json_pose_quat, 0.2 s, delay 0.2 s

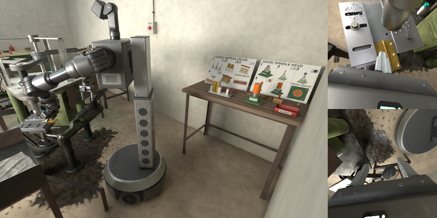R 418 -182 762, 3 14 -99, -98 18 0, 82. L 652 50 677, 62 -19 -76, -29 -96 0, 0. Base. Camera -316 1129 1330, 5 -90 -44, -100 -5 0
{"right": {"position": [0.418, -0.182, 0.762], "rotation": [0.056, -0.638, 0.767, 0.045], "gripper": 0.082}, "left": {"position": [0.652, 0.050, 0.677], "rotation": [0.050, 0.929, -0.138, 0.341], "gripper": 0.000}, "base": [0.000, 0.000, 0.000]}

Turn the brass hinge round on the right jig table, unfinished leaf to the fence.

{"right": {"position": [0.427, -0.166, 0.762], "rotation": [0.069, -0.602, 0.794, 0.044]}, "left": {"position": [0.579, 0.085, 0.718], "rotation": [0.087, 0.907, -0.244, 0.331], "gripper": 0.040}}
